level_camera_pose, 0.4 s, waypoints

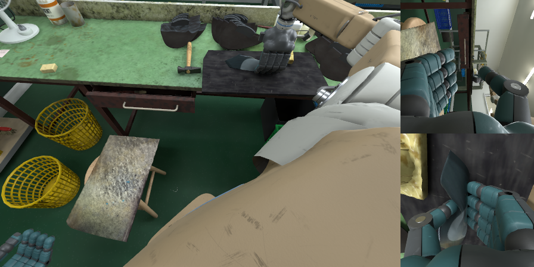R 313 490 667, -1 100 1, -7 1 -100, 19, tips 0 -34 180, 43 11 184, 14 11 184, -14 11 184, -43 11 184. L -543 612 -22, 24 -3 97, -1 -100 -3, 49, tips 0 39 180, 43 -36 183, 14 -36 183, -14 -36 183, -43 -36 183. Camera 1281, 0 85 52, 100 0 0
R578623417499600501493501400019t500500500i500500500m500500500r500500500l500500500 L364653245524497597499400497049t500500500i500500500m500500500r500500500l500500500

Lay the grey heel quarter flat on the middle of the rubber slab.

R578622418499600501493501400087t500475501i500547498m500547498r500546498l500546498 L364653245524496597499400496049t500499500
